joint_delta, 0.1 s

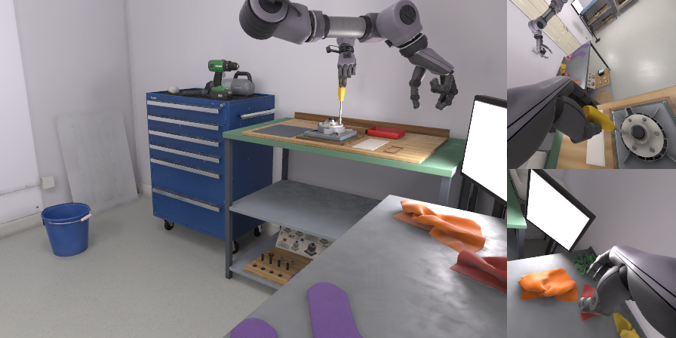R joints -21 28 114 11 -57 26, 380 -399 1120, 0 0 -100, 98 -18 0, 41, tips 15 19 124, 23 75 126, 5 75 125, -11 40 66, -27 38 59. L joints 24 25 67 58 -108 -115, 452 389 1103, 6 -2 -100, 35 94 0, 19, tips 15 -29 124, 22 -64 125, 5 -62 125, -12 -43 56, -28 -40 50. Torso joints 795. Base. Camera -207 -1330 1243, 15 95 -29, 99 -15 1

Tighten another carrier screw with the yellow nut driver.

R499501500501500501501t500500500i500500500m500501500r500500500l500500500 L499498499495500499485t505463483i498524490m500513494r500500500l500500500 B500500500
